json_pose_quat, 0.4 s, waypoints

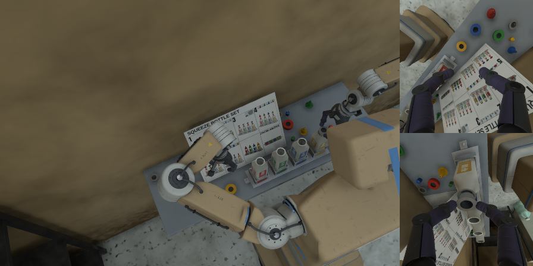R 321 -151 989, 9 33 -94, -97 26 -1, 33, tips 0 -25 146, 0 24 147. L 333 301 1060, 0 0 -100, 71 71 0, 44, tips 0 31 146, 0 -30 146. Base. Camera -113 416 2286, 45 -7 -89, -40 -91 -13
{"right": {"position": [0.321, -0.151, 0.989], "rotation": [0.139, -0.600, 0.781, 0.102], "gripper": 0.033, "thumb": [0.000, -0.025, 0.146], "index": [0.000, 0.024, 0.147]}, "left": {"position": [0.333, 0.301, 1.060], "rotation": [0.001, -0.382, -0.924, 0.001], "gripper": 0.044, "thumb": [0.000, 0.031, 0.146], "index": [0.000, -0.030, 0.146]}, "base": [0.000, 0.000, 0.000]}

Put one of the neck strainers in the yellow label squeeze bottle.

{"right": {"position": [0.321, -0.151, 0.969], "rotation": [0.140, -0.597, 0.783, 0.106], "gripper": 0.018, "thumb": [0.000, -0.022, 0.146], "index": [0.000, 0.023, 0.147]}, "left": {"position": [0.332, 0.302, 1.060], "rotation": [-0.002, -0.382, -0.924, -0.001], "thumb": [0.000, 0.030, 0.146]}, "base": [0.000, 0.000, -0.001]}
